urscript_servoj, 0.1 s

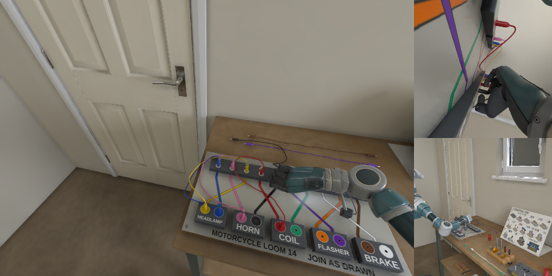R joints 32 57 -41 99 127 -56 -144, 522 -117 897, 65 59 -48, -64 76 5, 11, tips 17 28 106, 17 66 108, 6 43 73, -10 41 64, -22 40 57. Torso joints 664. Base. Camera 133 16 1390, 70 18 -69, 24 -97 0
servoj([0.5575, 0.9912, -0.7109, 1.7236, 2.2096, -0.9761, -2.5152])
rq_move(225)
set_thumb([0.017, 0.028, 0.106])
set_index([0.017, 0.066, 0.108])
set_middle([0.006, 0.043, 0.073])
set_ring([-0.010, 0.041, 0.064])
set_little([-0.022, 0.040, 0.057])
set_torso([0.664])
set_base([0.000, 0.000, 0.0000])

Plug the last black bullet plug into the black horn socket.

servoj([0.5466, 1.0562, -0.7045, 1.7748, 2.2538, -0.9623, -2.5118])
rq_move(226)
set_thumb([0.018, 0.028, 0.106])
set_index([0.017, 0.065, 0.107])
set_middle([0.006, 0.043, 0.074])
set_ring([-0.010, 0.041, 0.066])
set_little([-0.022, 0.040, 0.058])
